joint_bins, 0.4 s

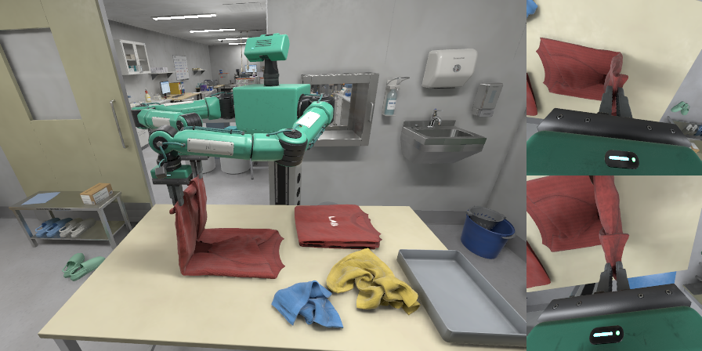R joints 89 40 -87 118 -90 92 56, 491 -132 286, 0 1 -100, 38 -92 0, 8. L joints 83 3 -75 63 77 -99 -99, 680 -53 287, 0 0 -100, 38 -92 0, 9. Torso joints 729. Base. Camera 1149 507 679, -80 -42 -42, -45 89 -4

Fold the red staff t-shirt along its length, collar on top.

119 113 122 128 116 122 143 17 117 146 126 151 124 132 132 18 128 128 128 128
